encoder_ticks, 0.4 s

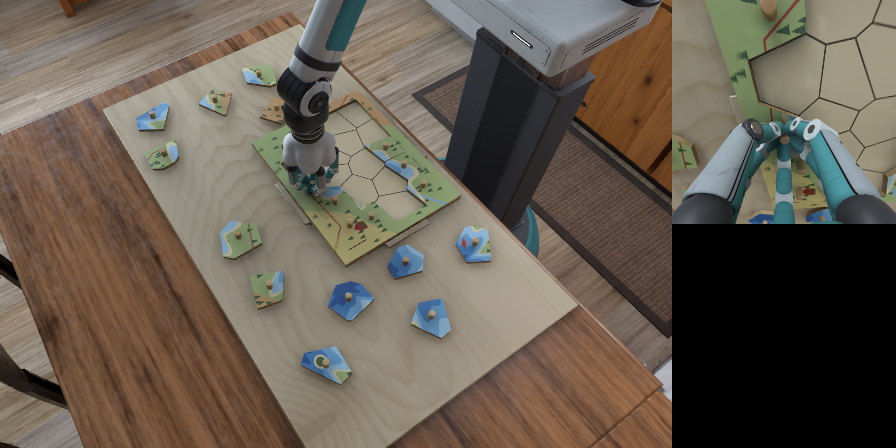R joints -6 46 102 0 32 -113, 587 53 41, 0 0 -100, -47 88 0, 11, tips 0 -12 147, 13 -3 147, 8 12 147, -8 12 147, -12 -3 147. Torso joints 844. Base. Camera 893 624 907, -28 -45 -85, -83 55 -1
1984,2574,3210,2050,2407,765,11,0,-12,147,13,-3,147,8,12,147,-8,12,147,-12,-3,147,844,0,0,2048

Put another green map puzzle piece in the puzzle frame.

1984,2575,3210,2050,2406,765,26,0,-20,147,22,-7,146,14,19,146,-12,17,147,-23,-8,146,844,0,0,2048
